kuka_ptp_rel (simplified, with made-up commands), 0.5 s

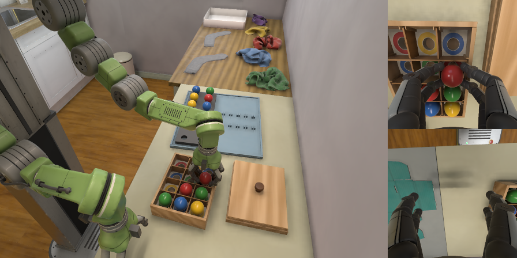R joints 14 -19 68 65 119 149 15, 459 -294 147, 0 0 -100, 0 100 0, 126, tips 18 -74 147, 18 74 147, -18 74 147, -18 -74 147. L joints -19 35 12 50 139 120 -25, 601 18 77, -1 0 -100, 100 -6 -1, 29, tips 19 22 146, 18 -23 146, -18 -24 146, -18 24 146. Torso joints 809. Base. Camera 679 -495 784, -17 72 -67, 97 23 0

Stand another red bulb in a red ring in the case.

R: PTP_REL {A1 -0.02, A2 0.15, A3 -0.07, A4 -0.11, A5 0.01, A6 -0.02, A7 0.03}
L: PTP_REL {A1 -0.02, A2 0.01, A3 0.14, A4 0.00, A5 -0.15, A6 0.27, A7 -0.14}
L: GRIP(51.6)
L: SET_thumb({thumb_x -0.5, thumb_y 10.1, thumb_z 1.1})
L: SET_index({index_x 0.0, index_y -7.5, index_z 0.6})
L: SET_middle({middle_x 0.0, middle_y -6.5, middle_z 1.4})
L: SET_ring({ring_x 0.0, ring_y 8.0, ring_z 1.5})
